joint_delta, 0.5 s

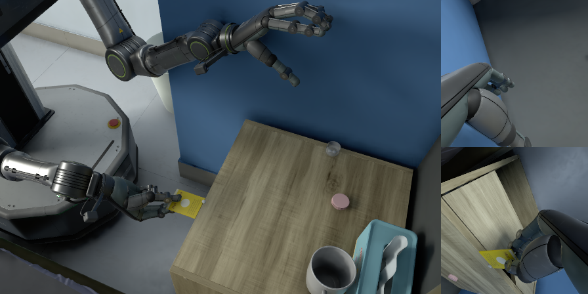R joints -2 -6 112 22 -64 143, 604 -146 -8, 86 51 0, 2 -4 -100, 0, tips 18 43 148, 28 60 149, 8 60 149, -12 49 70, -26 48 64. L joints 32 -10 97 -13 -12 6, 816 65 350, 97 -16 -20, -21 0 -98, 114, tips 18 13 147, 25 -124 148, 5 -125 149, -15 -125 145, -33 -123 122. Torso joints 421. Camera 898 -552 842, -24 56 -79, 92 38 0

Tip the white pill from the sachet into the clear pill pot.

R496498502500501497500t500505499i499497499m499497499r501499500l501500500 Lt500500500i500500500m500500500
